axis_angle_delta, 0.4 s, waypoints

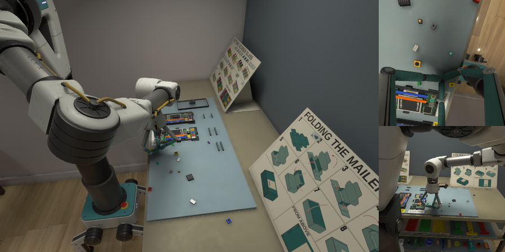R 355 -134 12, 0 0 -100, -95 31 0, 5, tips 0 -8 167, 9 4 167, -9 5 167. Base. Camera 432 -774 633, 6 79 -61, 99 -11 -4

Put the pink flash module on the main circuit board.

position: 9.5 4.9 0.0; rotation: -0.03 0.00 1.00 12.8; gripper: 0.2; thumb: 0.0 0.0 0.0; index: -0.3 -0.1 -0.2; middle: 0.2 0.0 -0.1
base: 0.0 0.0 0.0
